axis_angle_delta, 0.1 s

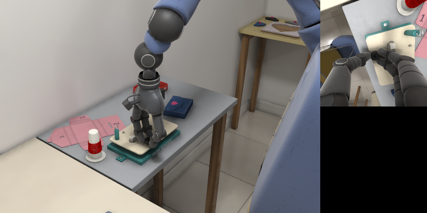R 495 136 62, 0 0 -100, 94 -34 0, 16, tips 0 -19 176, 15 20 178, -15 19 178. Camera -22 822 653, 50 -71 -49, -82 -58 1

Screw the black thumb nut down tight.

position: 0.0 0.1 0.0; rotation: -0.01 -0.01 -1.00 25.5; gripper: 0.1; thumb: 0.0 1.2 -0.5; index: 0.0 -0.9 -0.3; middle: 0.0 -0.9 -0.3
